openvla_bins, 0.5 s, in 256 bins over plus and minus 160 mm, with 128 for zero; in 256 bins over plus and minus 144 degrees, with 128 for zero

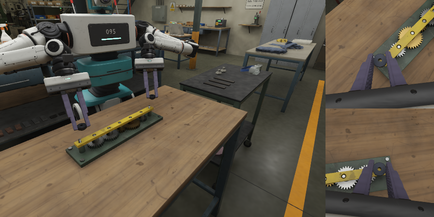R -266 54 583, 31 95 -3, -84 25 -49, 27. L -48 -59 802, 10 99 -11, -98 8 -18, 27. Base. Camera 443, 2 -88 -48

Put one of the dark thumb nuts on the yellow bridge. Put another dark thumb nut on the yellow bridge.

109 132 139 128 129 129 0 115 130 143 128 129 129 0 128 128 128
